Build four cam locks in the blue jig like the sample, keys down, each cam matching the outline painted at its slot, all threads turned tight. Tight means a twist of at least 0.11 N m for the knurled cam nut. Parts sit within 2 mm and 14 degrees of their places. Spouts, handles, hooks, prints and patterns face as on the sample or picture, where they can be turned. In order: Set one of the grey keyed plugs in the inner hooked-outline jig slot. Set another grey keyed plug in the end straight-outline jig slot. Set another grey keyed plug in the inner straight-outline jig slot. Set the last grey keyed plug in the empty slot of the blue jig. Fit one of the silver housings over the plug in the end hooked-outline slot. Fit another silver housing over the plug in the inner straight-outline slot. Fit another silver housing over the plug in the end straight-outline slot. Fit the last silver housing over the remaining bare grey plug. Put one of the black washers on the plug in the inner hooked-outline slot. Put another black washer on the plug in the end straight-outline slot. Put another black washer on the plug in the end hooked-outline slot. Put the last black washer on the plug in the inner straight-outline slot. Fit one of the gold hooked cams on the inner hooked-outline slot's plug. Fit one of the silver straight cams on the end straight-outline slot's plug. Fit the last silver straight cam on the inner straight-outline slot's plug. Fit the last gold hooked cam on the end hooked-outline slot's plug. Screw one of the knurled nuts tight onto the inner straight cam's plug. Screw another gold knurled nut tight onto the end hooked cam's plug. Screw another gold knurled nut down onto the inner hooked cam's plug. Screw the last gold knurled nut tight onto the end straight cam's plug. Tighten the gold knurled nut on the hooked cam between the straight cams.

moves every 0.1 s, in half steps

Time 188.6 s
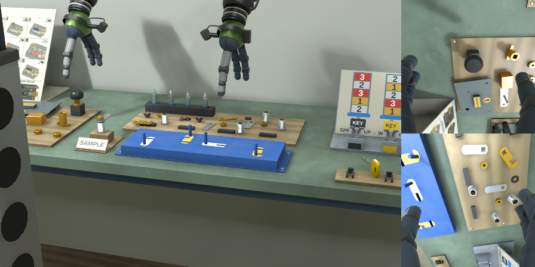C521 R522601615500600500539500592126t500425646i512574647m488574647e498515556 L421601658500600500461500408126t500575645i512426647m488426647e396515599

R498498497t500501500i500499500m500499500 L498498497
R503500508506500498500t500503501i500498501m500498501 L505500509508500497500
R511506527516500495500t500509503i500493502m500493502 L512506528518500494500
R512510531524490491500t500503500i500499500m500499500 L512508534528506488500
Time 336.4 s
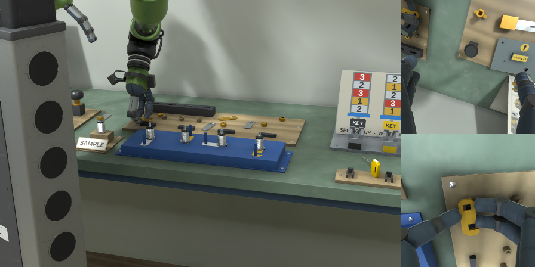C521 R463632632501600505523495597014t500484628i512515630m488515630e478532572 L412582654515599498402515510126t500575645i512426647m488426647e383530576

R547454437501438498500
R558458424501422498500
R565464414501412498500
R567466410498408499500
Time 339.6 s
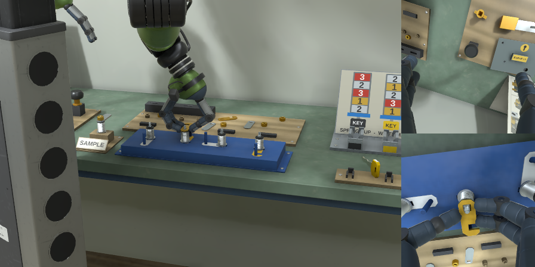C521 R494625592495600502405494531014t500484628i512515630m488515630e485535516 L412582654514599498402515510126t500575645i512426647m488426647e383530576

hold
Rt500504499i500496498m500496499
R501500498t500501500i500498500m500499500
Rt500499500i500501500m500501500
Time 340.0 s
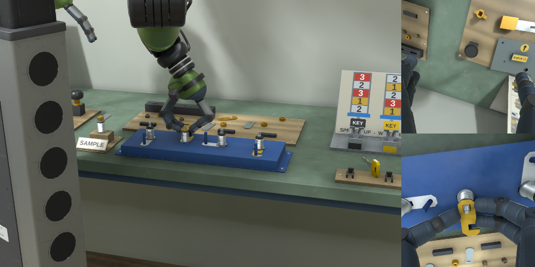C521 R494625592495600502405494531015t500483629i512515630m488515631e485535516 L412582654514599499402515510126t500575645i512426647m488426647e383530576

Rt500498500i500502500m500502500
Rt500497500i500504500m500503500
Rt500496500i500504500m500504500
Ri500504500m500504500
Ri500503500
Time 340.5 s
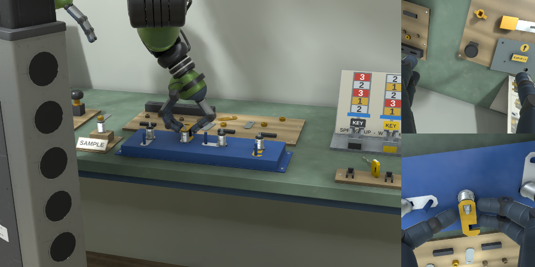C521 R494625591495600502405494531023t500479629i512520631m488520631e485535516 L412582654514599498402515510126t500575645i512426647m488426647e383530576

hold
Rm500501500
Rt500499501
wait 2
R501478503t500501500
R503460509t500501500
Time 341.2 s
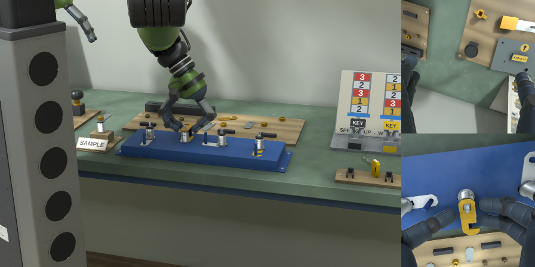C521 R494624592495600502405494530026t500478630i512521631m488521631e485535516 L412582654514599498402515510126t500575645i512426647m488426647e383530576

R515454542499500497500
R528464577
R541482612498500496500
R548500633498500496500
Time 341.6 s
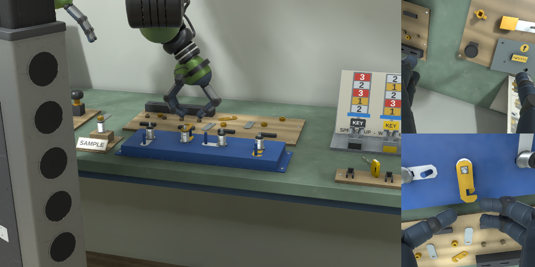C521 R497619600496600502405495531026t500478630i512521631m488521631e484537523 L412582654514599499402515510126t500575645i512426647m488426647e383530576

R553514644499500494500
R552524641499500494500
R544536614499500494500
R530544580
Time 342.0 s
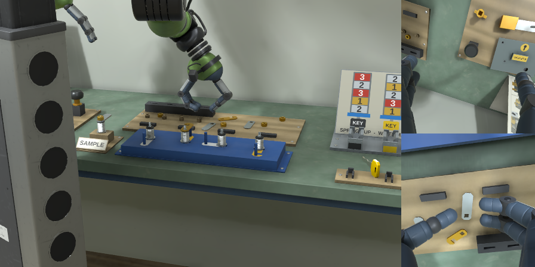C521 R505623622498600500405498531026t500478630i512521631m488521631e484538546 L412582654514599498402515510126t500575645i512426647m488426647e382530576

R516536544
R508522520
R504508505501500498500
R500502500
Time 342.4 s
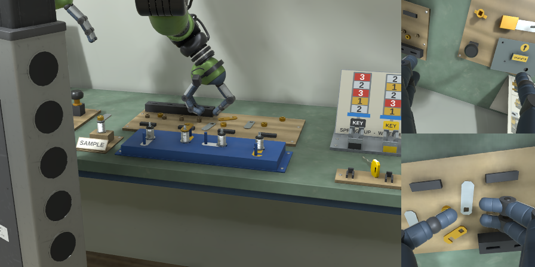C521 R507627628499600500405499531026t500478630i512521631m488521631e485537554 L412582654514599498402515510126t500575645i512426647m488426647e382530576

hold
hold
R499506497
R501514496
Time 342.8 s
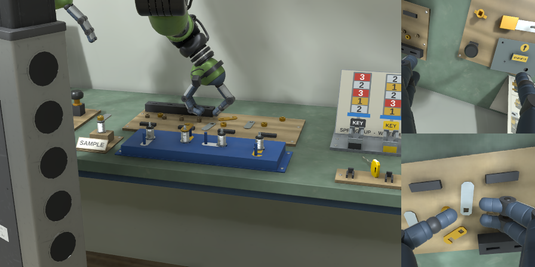C521 R507628628499600500405499531026t500478630i512521631m488521631e485537554 L412582654514599498402515510126t500575645i512426647m488426647e383530576

R499528497
R499540497
R499540497
R500532500501500498500
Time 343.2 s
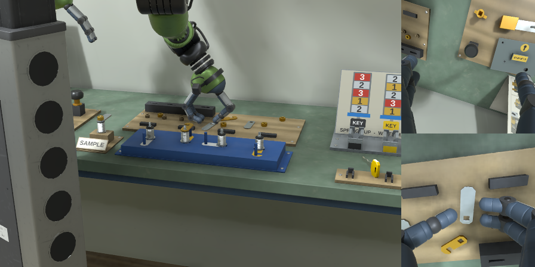C521 R507633627499600500405499531026t500478630i512521631m488521631e485536556 L412582654514599498402515510126t500575645i512426647m488426647e383530576

R500522500
R499514497
R499508497
hold
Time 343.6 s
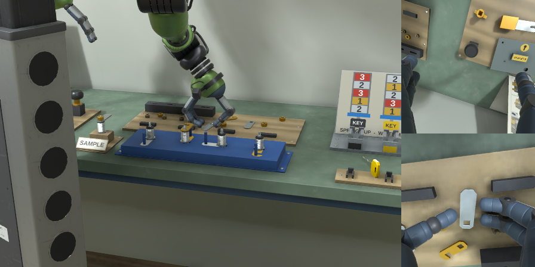C521 R507636627500600501405500531026t500479629i512521631m488521631e485536558 L412582654514599498402515510126t500575645i512426647m488426647e383530576

hold
Rt500504500i500496500m500496500
Ri500495500m500495500
Rt500504500i500495500m500495500
Rt500504501i500495500m500495500
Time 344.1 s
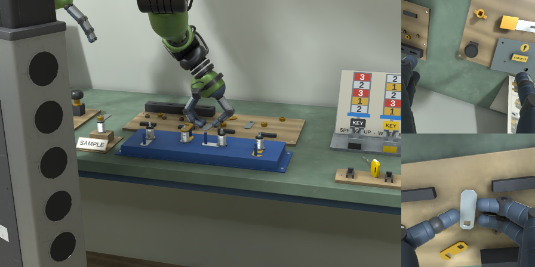C521 R507636627500600501405500530018t500482629i512517631m488517631e485536558 L412582654514599498402515510126t500575645i512426647m488426647e383530576

Rt500504501i500495500m500495500
Rt500504501i500495500m500495500
Rt500500501i500495500m500495500
Ri500500499m500495500
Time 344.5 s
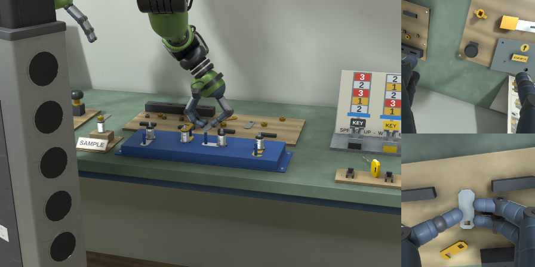C521 R507636627500600501405500531011t500485629i512514631m488513631e485536558 L412582654514599498402515510126t500575645i512426647m488426647e383530576

Rt500501499i500498499m500499499
Rt500504498i500497498m500498498
Rt500507497i500495498m500496497
Rt500507496i500494497m500495497
hold
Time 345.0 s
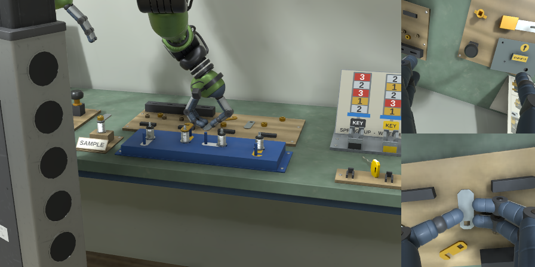C521 R507636627500600501405500531010t500486628i512513631m488512631e485536558 L412582654514599498402515510126t500575645i512426647m488426647e383530576

Rt500506497
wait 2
R499488497
R496474495
R482456481500498500500
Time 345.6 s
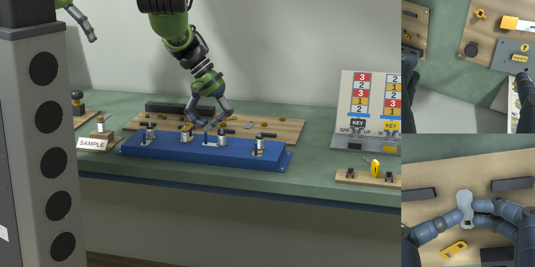C521 R507634627500600501405500531009t500486629i512512630m488512631e485536557 L412582654514599498402515510126t500575645i512426647m488426647e383530576

R462448463
R437446439500496500500
R421448421
R410448408500496500500
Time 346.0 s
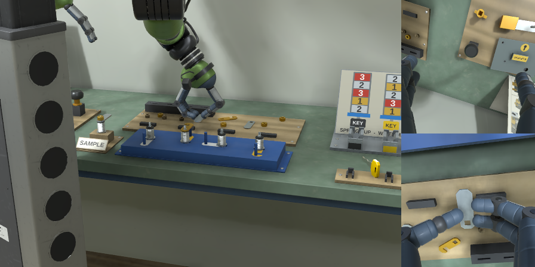C521 R500627620501600501404500529009t500486629i512512630m488512631e484538545 L412582654514599498402515510126t500575645i512426647m488426647e383530576

R403450404499496502500
R401450403499496502500
R401454403499494502500
R401460403
